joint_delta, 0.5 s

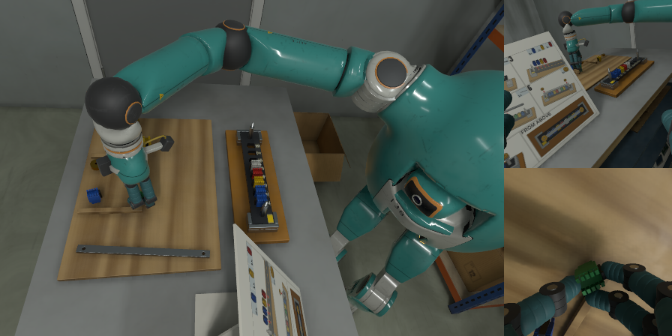R joints 90 80 -51 76 -90 97 116, 570 -437 892, 0 -1 -100, 14 99 -1, 9, tips 0 -14 143, 12 19 147, -12 5 142. L joints 47 50 22 123 -63 77 -132, 419 159 1069, 15 -97 -20, -96 -9 -28, 126, tips 0 75 145, 12 -74 147, -12 -74 147. Torso joints 379. Base. Camera 716 -93 1439, -53 -34 -78, -68 72 15

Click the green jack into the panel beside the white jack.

R551526523527526577347491t500512494i500481493m500499499 B500500500
